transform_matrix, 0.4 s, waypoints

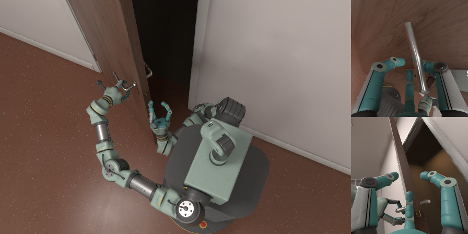R 368 -157 1073, 40 -50 77, -8 -86 -51, 54, tips 0 -35 147, 30 18 146, -31 17 146. L 576 -219 989, -4 -83 -55, -4 -55 84, 22, tips 0 18 146, 17 -10 146, -17 -10 146. Camera 66 294 2475, 13 -30 -95, -92 -40 0
right matrix: -0.915 -0.076 0.395 0.368 -0.143 -0.855 -0.498 -0.157 0.376 -0.512 0.772 1.073; gripper: 0.054; thumb: 0.000 -0.035 0.147; index: 0.030 0.018 0.146; middle: -0.031 0.017 0.146
left matrix: 0.998 -0.038 -0.044 0.576 -0.057 -0.548 -0.834 -0.219 0.007 0.835 -0.550 0.989; gripper: 0.022; thumb: 0.000 0.018 0.146; index: 0.017 -0.010 0.146; middle: -0.017 -0.010 0.146

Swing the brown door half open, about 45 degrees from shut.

right matrix: -0.916 -0.077 0.395 0.368 -0.143 -0.856 -0.497 -0.157 0.376 -0.512 0.772 1.073; thumb: 0.000 -0.035 0.146
left matrix: 1.000 -0.012 -0.006 0.632 -0.012 -0.576 -0.818 -0.144 0.006 0.818 -0.576 0.989; gripper: 0.023; middle: -0.018 -0.010 0.146
